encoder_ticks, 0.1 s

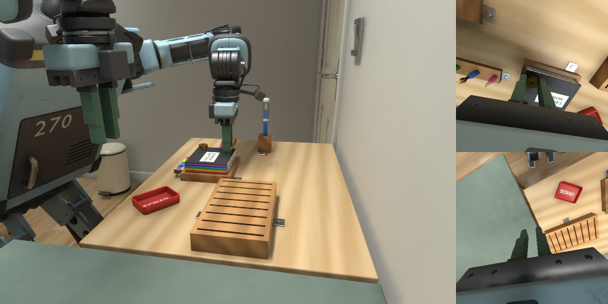R joints 148 48 -96 120 -67 93 -110, 414 -198 199, 0 1 -100, -2 100 1, 17. L joints 135 49 -107 124 95 -80 -91, 427 203 57, 0 0 -100, 28 -96 0, 24. Torso joints 354. Base. Camera 755 -526 320, -39 86 -33, 91 40 -2
3733,2598,959,3411,1290,3109,801,17,3585,2606,834,3454,3124,1140,1012,24,354,0,0,2048

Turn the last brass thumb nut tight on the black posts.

3727,2597,956,3412,1286,3105,801,17,3578,2607,826,3454,3116,1148,911,11,357,0,0,2048
